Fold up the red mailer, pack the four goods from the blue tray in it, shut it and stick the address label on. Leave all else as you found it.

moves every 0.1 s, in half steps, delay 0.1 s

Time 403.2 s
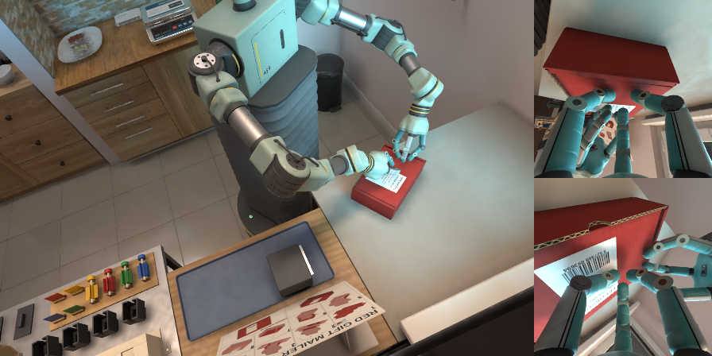C554 R569730408568568528567427514012t500486647i512507647m488507646e483650357 L584730419475583450596527496026t500521646i518489647m482490646e580673515

R451504539
R465504526
Lt500508503
hold
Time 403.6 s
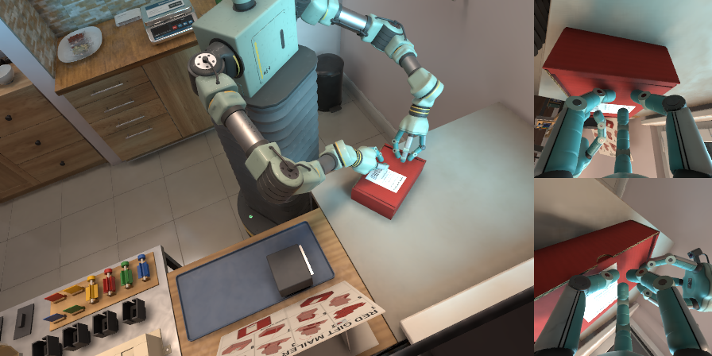C554 R562730414568568528567427514013t500485647i512507647m488507646e479654355 L584730419475583450596527496026t500521646i518489647m482490646e580673515

hold
Rt500492503
hold
R494490501t500493503 L497494503t500508504
R491464500 L499468507
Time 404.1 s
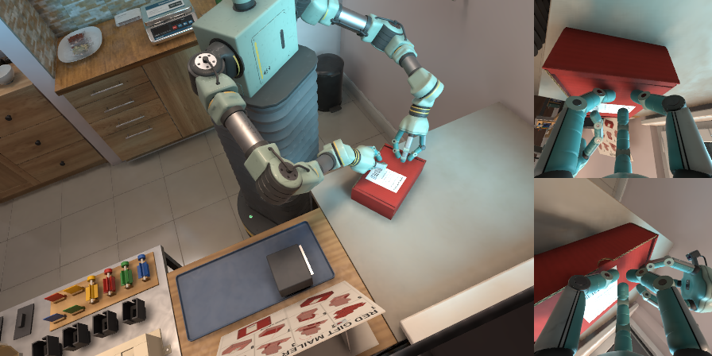C554 R561730415568568528567427514013t500485647i512507647m488507646e479654355 L584730419475583450596527496026t500521646i518489647m482490646e580673515

R478440490t500494502 L506444524t500507503
R458420475t500498500 L517422545t500503501
R436414463t500497498i507504500m493504500e449422457 L523414568t500503498i507496500m493496500
R420416456t500490498i514508500m486508500 L527414587t500510498i515492500m486492500
